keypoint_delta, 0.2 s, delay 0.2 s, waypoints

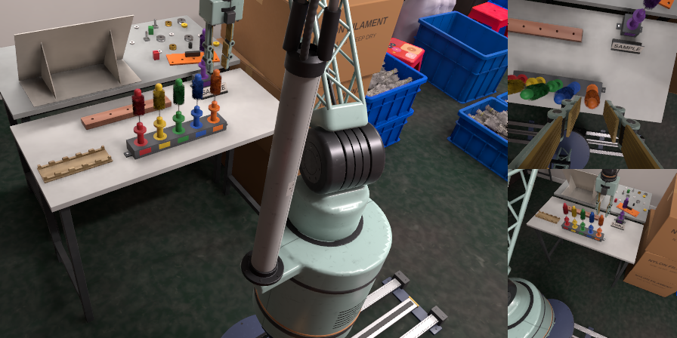R -35 814 1442, 0 100 0, 82 0 58, 49. Base. Camera 1858, 8 67 74, 99 -11 0

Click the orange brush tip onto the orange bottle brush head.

R513432480477500480528499516 B500500500
